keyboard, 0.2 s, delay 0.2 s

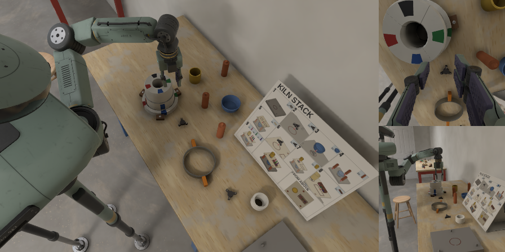R -59 789 670, 2 100 0, 96 -2 27, 41. Base. Camera 1788, 1 86 51, 100 -1 0

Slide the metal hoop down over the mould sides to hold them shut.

> d22 f1 s44 x5
